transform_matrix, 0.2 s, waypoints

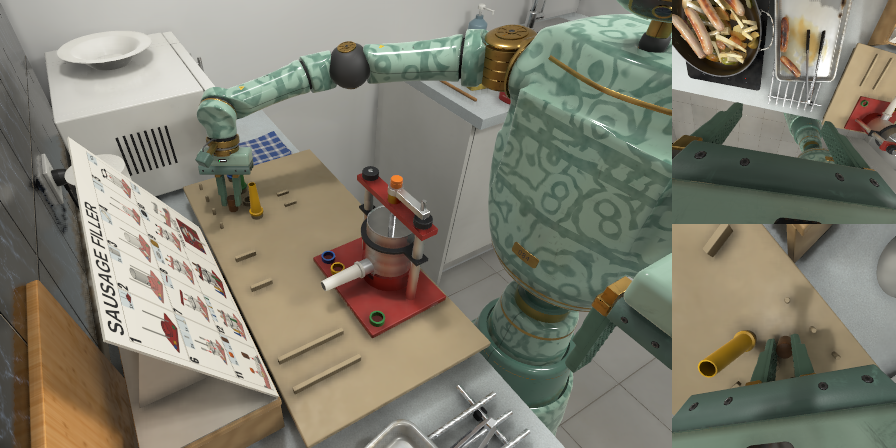R 577 -471 96, 10 18 -98, 87 -50 0, 20. L 477 324 412, 0 0 -100, 0 -100 0, 110. Base. Camera 741 336 730, -35 -65 -67, -88 48 -1
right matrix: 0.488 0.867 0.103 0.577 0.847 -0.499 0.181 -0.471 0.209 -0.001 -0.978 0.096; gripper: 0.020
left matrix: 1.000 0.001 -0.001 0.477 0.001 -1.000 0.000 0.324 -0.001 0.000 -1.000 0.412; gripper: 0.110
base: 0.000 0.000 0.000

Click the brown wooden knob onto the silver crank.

right matrix: 0.488 0.867 0.103 0.576 0.848 -0.499 0.181 -0.471 0.208 -0.002 -0.978 0.107; gripper: 0.000
left matrix: 1.000 0.001 0.000 0.477 0.001 -1.000 0.000 0.324 0.000 0.000 -1.000 0.412
